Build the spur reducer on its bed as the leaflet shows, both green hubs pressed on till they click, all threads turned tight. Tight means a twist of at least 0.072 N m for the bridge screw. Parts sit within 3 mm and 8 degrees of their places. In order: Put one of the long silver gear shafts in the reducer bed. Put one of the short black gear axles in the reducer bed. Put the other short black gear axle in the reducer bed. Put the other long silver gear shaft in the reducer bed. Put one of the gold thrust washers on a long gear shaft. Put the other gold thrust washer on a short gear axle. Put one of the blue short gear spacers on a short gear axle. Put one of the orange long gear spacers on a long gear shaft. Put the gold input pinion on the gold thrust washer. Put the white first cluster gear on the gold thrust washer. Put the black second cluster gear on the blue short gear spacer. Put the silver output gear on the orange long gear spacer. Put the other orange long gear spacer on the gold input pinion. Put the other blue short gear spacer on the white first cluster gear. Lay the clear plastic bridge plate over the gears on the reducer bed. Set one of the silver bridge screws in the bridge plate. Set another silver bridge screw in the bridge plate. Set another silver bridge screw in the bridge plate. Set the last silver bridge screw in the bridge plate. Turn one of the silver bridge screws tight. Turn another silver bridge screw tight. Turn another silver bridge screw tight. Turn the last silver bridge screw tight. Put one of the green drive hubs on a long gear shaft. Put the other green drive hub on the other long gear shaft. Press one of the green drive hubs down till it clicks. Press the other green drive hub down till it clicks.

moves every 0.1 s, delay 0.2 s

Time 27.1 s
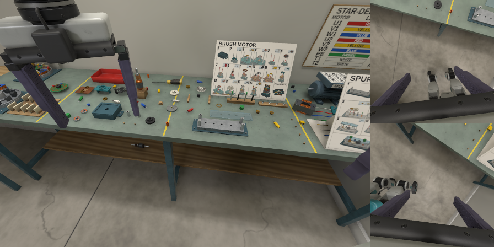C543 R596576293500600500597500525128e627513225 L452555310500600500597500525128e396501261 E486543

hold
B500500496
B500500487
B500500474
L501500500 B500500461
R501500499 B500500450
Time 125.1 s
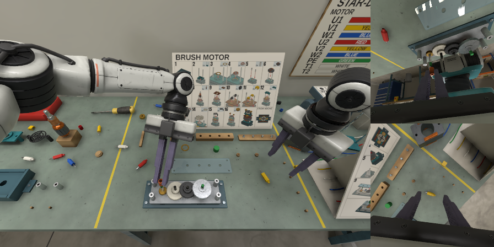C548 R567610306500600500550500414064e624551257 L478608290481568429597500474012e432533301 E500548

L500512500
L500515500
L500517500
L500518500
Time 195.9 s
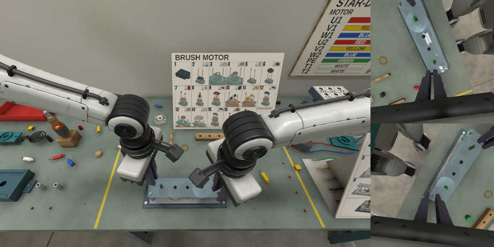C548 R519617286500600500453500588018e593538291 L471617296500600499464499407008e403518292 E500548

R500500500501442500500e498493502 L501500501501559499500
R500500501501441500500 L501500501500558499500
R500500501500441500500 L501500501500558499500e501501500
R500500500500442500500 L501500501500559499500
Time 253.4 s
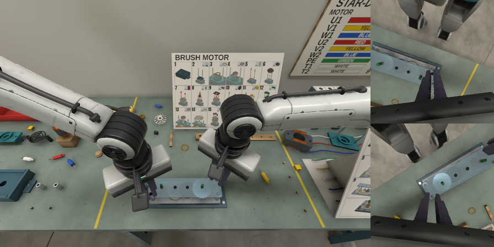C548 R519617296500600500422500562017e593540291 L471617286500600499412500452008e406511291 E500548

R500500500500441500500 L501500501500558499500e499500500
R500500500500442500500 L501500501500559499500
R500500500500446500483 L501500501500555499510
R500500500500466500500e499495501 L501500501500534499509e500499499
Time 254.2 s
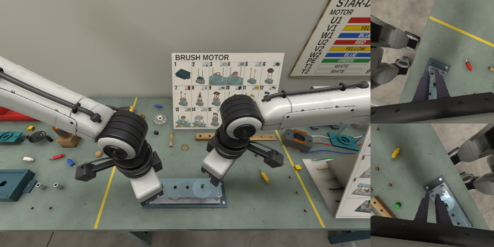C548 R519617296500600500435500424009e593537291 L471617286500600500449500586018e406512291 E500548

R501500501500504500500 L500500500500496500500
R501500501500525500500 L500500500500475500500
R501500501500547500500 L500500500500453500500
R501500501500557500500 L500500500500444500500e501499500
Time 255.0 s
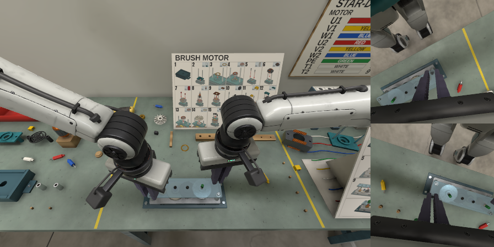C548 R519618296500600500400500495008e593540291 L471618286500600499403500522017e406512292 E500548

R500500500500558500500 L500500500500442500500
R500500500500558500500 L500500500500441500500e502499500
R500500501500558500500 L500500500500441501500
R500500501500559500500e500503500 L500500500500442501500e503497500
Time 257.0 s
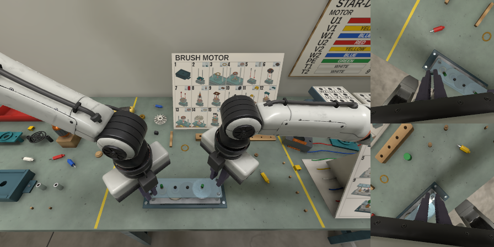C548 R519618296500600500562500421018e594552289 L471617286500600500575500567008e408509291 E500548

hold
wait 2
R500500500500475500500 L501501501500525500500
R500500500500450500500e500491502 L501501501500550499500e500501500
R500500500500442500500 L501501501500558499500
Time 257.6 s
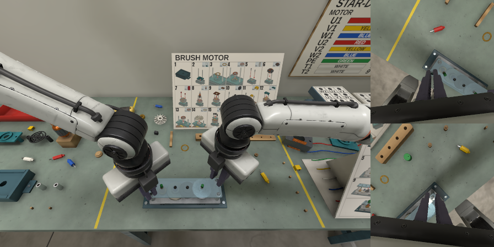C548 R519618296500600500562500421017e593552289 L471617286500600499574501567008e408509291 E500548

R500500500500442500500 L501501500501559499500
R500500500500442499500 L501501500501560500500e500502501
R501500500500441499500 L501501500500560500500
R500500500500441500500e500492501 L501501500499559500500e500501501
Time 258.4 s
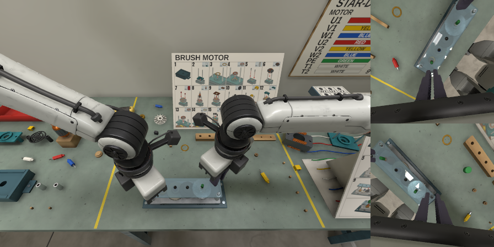C548 R519618296500600500570500572017e593546290 L471617286500600500557500417008e407511291 E500548

R500501500500442500500 L500500501500559500500e499501500
R500500500500442499500e498492502 L500500501500559499500
R500500500500442499500 L500500501500558499500
R499500500500441500500 L500500501501558499500e500500499
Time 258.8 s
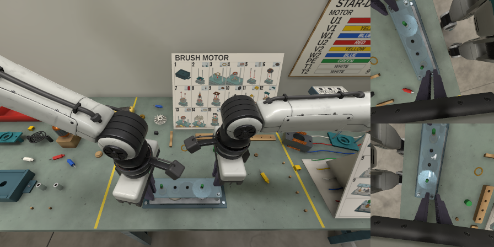C548 R519618296500600500488500599017e594544290 L471617286500600499471499404008e407511291 E500548

R500500500500441500500 L500500501501559500500
R501500501500442500500 L500500501500559500500
R500500501500442500500e500493501 L500500501500558500500e499501501
R500500500500441500500 L501500501500558499500
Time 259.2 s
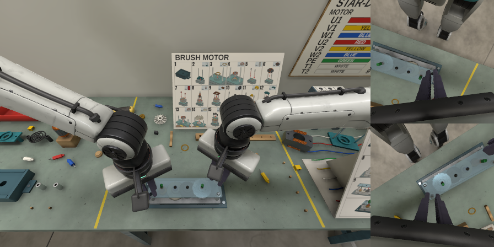C548 R519617296500600500415500553017e593541291 L471617286500600500407500463008e406511291 E500548

R500500500500441500500 L501500501500559499500e499500500
R500500500500442500500 L501500501500559499500
R500500500500446500483 L501500501500554499510
R500500500500466500500 L501500501500534499500
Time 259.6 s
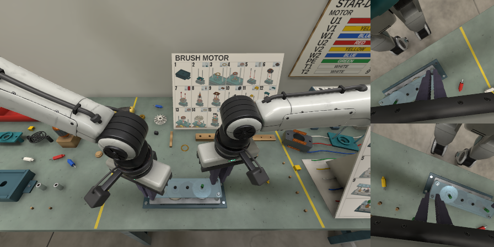C548 R519618296500600500402500478017e593539291 L471618286499600499408500539008e406512292 E500548

R500500500500488500500
hold
hold
L500501500500500500500
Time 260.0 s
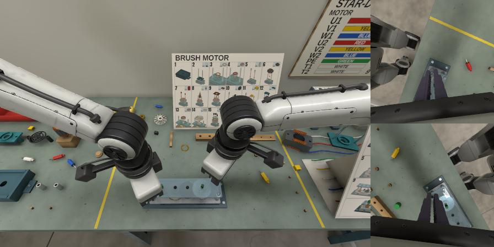C548 R519618296500600500435500424008e593538291 L471618286500600500449500586017e406513292 E500548

R501500501500505500500 L500500500500496500500e502497499
R501500501500525500500e499499500 L500500500500475500500e502496499
R501500501500547500500 L500500500500453500500
R501500501500557500500 L500500500500444500500
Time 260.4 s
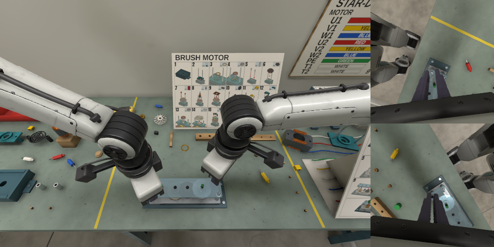C548 R519617296500600500429500429007e593538291 L471617286500600500443500582018e406512291 E500548

R500500501500559500500 L500500500500442500500e502499500
R500500501500559499500 L500500500500441501500
R500500501500558500500 L500500500500441501500e503497500
R500500501500558500500e500501500 L500500500500441500500
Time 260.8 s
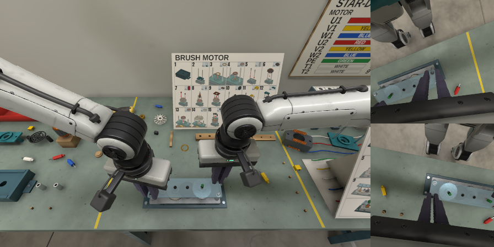C548 R519618296500600500400500496007e593540291 L471618286500600500403500522018e406512291 E500548

R500500501501559500500 L500500500500442500500
R500500501501559500500 L500500500500442500500
R500500501500559500500 L500500500500441500500e502496500
R500500501500558500500 L500500500500441501500
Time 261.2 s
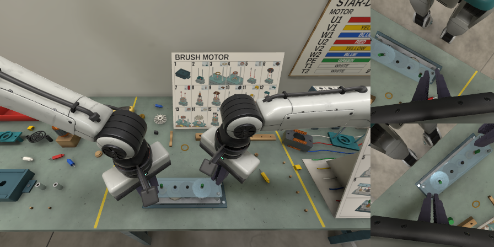C548 R519617296500600500434500575007e593541291 L471617286500600500422500438018e406511291 E500548

R500500501500558500500 L500500500500441501500
R500500501500559500500 L500500500500442500500e501499500
R500500501501559500500 L500500500500442500500
R500500501501559500500 L500500500500441500500
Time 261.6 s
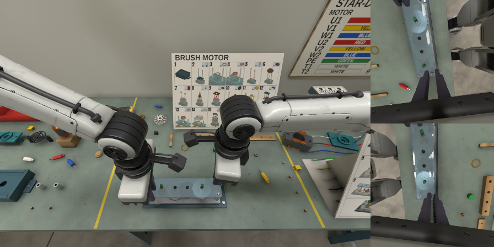C548 R519618296501600500527500596007e593544291 L471617286500600500511500401018e407511291 E500548

R500500501500558501500e501504499 L500501500500441500500e502499500
R500500501500558501500 L500500500500442500500
R500500501501559500500 L500500500500442500500e502497499
R500500502501559500500 L500500500500441500500
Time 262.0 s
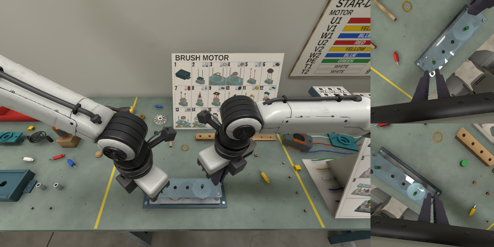C548 R519618296500600500592500539007e593547290 L471618286500600500584500446018e407511291 E500548

R500500502500559500500 L500500500500441500500e502498500
R500500502500559500500 L500500500500441500500
R501500502501554500510e501504499 L500500500500446500482e502497499
R501500501501534500500 L500500500500466500500
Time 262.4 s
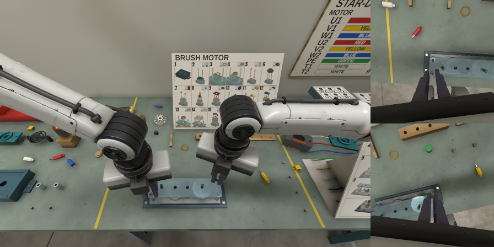C548 R519618296501600499588499452007e593550290 L471618286500600500595500531018e408510291 E500548

hold
hold
hold
hold
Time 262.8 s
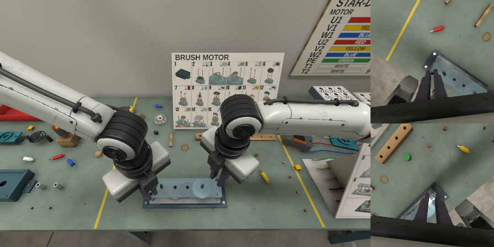C548 R519617296501600500561500421017e593551289 L471617286500600500574500567008e408508291 E500548

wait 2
R500500500500475500500 L501500501500524500500
R500500500500451500500 L501500501500549500500e498502501
R500500500500443500500 L501500501500558499500
R500500500500442500500 L501500501500559499500e498501500
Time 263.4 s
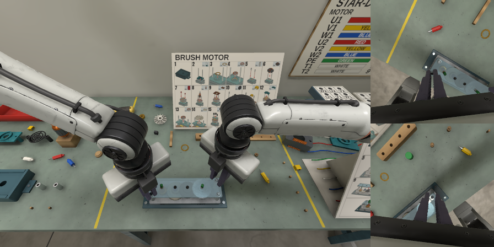C548 R519617296500600500573500432017e593550289 L471617286500600500583500555007e408509291 E500548

R499500501500441500500 L501500501500559500500
R500500500500441499500 L501500501500559500500
R500500500500441499500e499491502 L501500501500559500500e499502500
R500500500500441500500 L501500501500559499500
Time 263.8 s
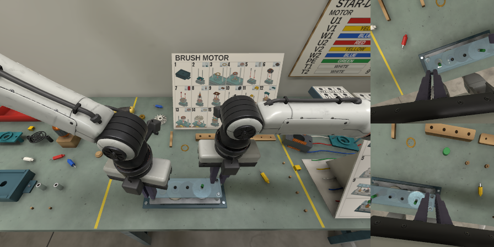C548 R519618296500600501599500513017e594548290 L471618286500600500596500471007e408510291 E500548

R500500500500442500500 L501500501500559499500e499501500
R500500500500442500500 L501500501500559500500
R500500500500441499500 L501500501500559500500e500499500
R501501500500442499500 L501500501500559499500
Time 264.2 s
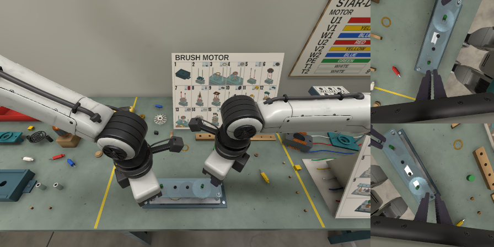C548 R519618296500600500552500585017e594545290 L471617286500600500537500407007e407511291 E500548

R500500500500442500500e499492501 L500500501500559499500
R500500501500441500500 L500500501501559500500
R500500500500441500500 L500500501501559500500e500501501
R500500500500442500500 L501500501500559499500e500498499
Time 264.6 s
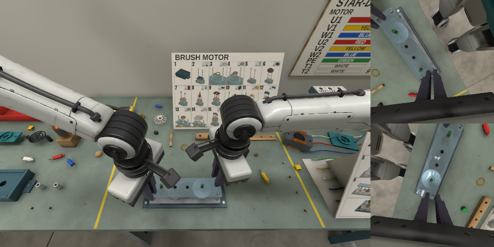C548 R519617296500600500467500594017e593542291 L471617286500600499451499413007e406511291 E500548

R500500500500442500500 L501500501500559499500
R500500500500441500500 L501500501500559500500
R500500501500441500500 L501500500500559500500e499502501
R500500500500442500500 L501500500500559499500
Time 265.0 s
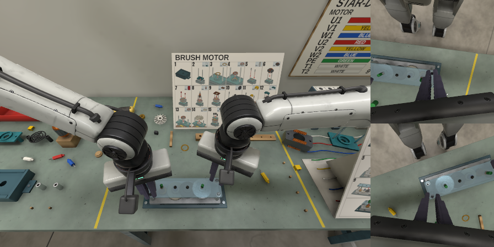C548 R519617296500600500406500533017e593540291 L471617286500600500401500483008e406511291 E500548

R500500500500442500500 L500500500499559499500e499500499
R500500500500445500483e499492501 L500500500499555500510
R500500500500466500500 L500500500500534500500
R500500500501488500500 L499500500500512500500
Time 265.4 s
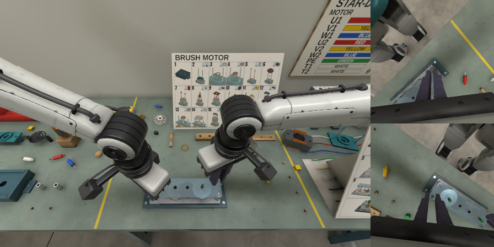C548 R519617296500600500415500448017e593539291 L471617286500600500425500566008e406512291 E500548

hold
hold
L500500500
R501500501500505500500
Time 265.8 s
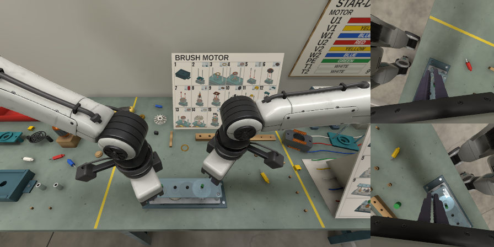C548 R518618296500600501435501424007e593537291 L471617286500600500449500586011e406512291 E500548

R501500501499525500500
R501500501500547500500
R501500501500557500500
R500500501500559500500
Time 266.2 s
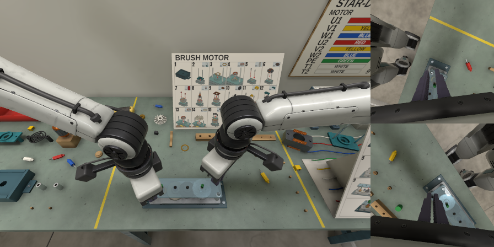C548 R519618296500600500424500436007e593538291 L471617286500600500449500586018e406512291 E500548

R500500500500559500500e500503500
R500500500500559500500
R500500500500559500500
R500500501500559500500
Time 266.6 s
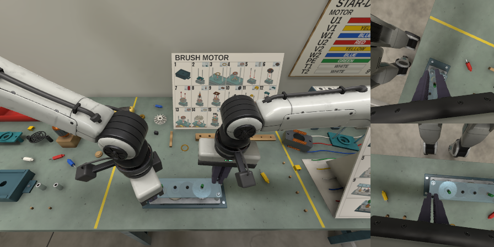C548 R519617296500600500402500518007e593540291 L471617286500600500449500586018e406512291 E500548

R500500501500558500500e499503500
R500500501500558500500
R500500501500559500500
R500500501500559500500
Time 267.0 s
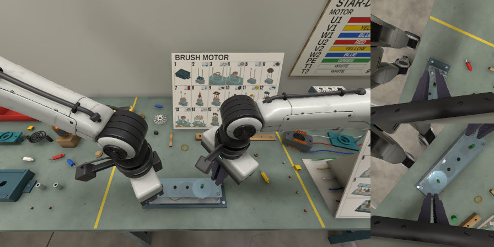C548 R519618296500600500452500588007e593542291 L471617286500600500449500586018e406512291 E500548

R500500501500559500500e502504499
R500500501501559500500
R500500501501559500500
R500500501500559500500
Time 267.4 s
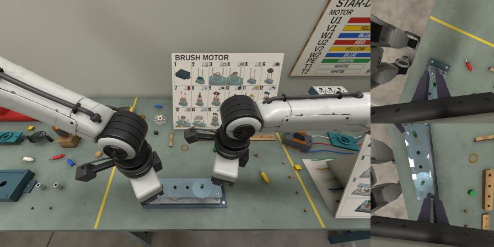C548 R519618296500600500538500593008e593544290 L471617286500600500448500586018e406512292 E500548

R500500501500559501500e500503499
R500500501501559500500
R501500500500559500500
R500500500500559500500
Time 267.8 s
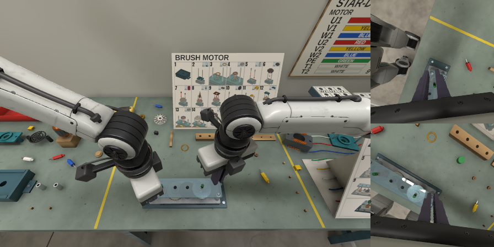C548 R519618296500600500592500539007e594547290 L471617286500600500449500586018e406512291 E500548

R500500500500559500500
R500500500500555501510e501505498
R500500500500534501500
R499500500500512501500
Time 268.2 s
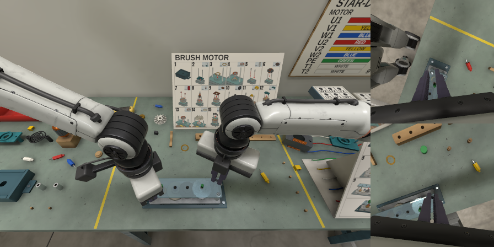C548 R519618296501600500588499453007e593550290 L471617286500600500449500586018e406512291 E500548

R499500500500502500500
hold
hold
hold
